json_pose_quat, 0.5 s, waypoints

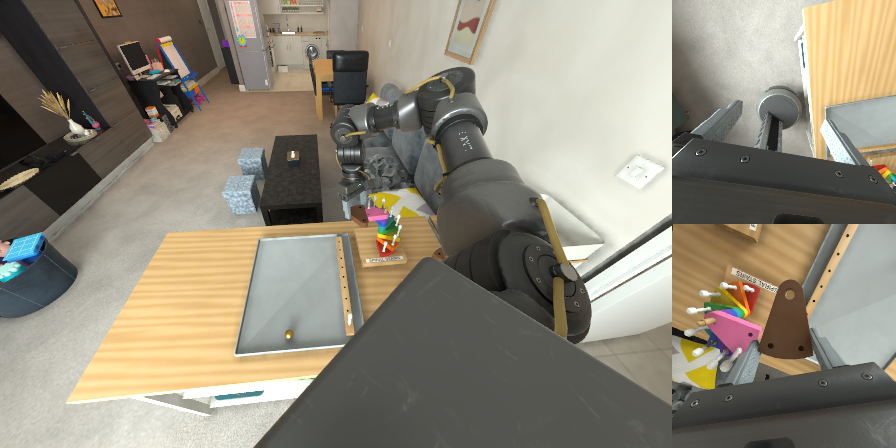R 469 -516 243, -17 1 -99, 5 100 0, 67. L 450 299 430, 0 0 -100, 44 -90 0, 110. Base. Head -45 45. Camera 108 -57 754, 50 -50 -71, -71 -71 0
{"right": {"position": [0.469, -0.516, 0.243], "rotation": [0.085, -0.023, -0.996, -0.004], "gripper": 0.067}, "left": {"position": [0.450, 0.299, 0.430], "rotation": [0.002, 0.974, 0.228, 0.000], "gripper": 0.110}, "base": [0.000, 0.000, 0.000], "head": [-0.785, 0.784]}

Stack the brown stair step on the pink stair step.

{"right": {"position": [0.448, -0.551, 0.257], "rotation": [0.075, 0.474, -0.876, 0.039], "gripper": 0.051}, "left": {"position": [0.450, 0.300, 0.429]}}
